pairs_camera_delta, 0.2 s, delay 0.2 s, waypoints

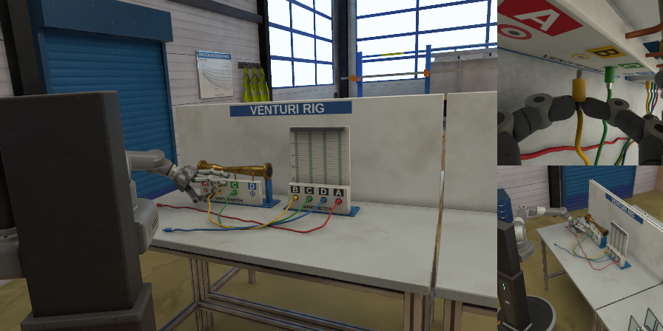R -148 120 1581, 85 49 18, 52 -72 -46, 6, tips 0 -17 159, 30 92 177, 0 13 161, -30 92 177. Base. Camera 479, -6 -98 -20

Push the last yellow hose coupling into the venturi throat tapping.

position x=+6 y=-1 z=+9 rotation rx=+0.8 ry=+1.4 rz=+0.2 grip=-6 thumb thumb_x=+0 thumb_y=+9 thumb_z=-6 index index_x=+0 index_y=+1 index_z=+0 middle middle_x=+0 middle_y=-13 middle_z=-7 ring ring_x=+0 ring_y=+1 ring_z=+0 | base forward=+0 left=+0 turn_left=+0.0
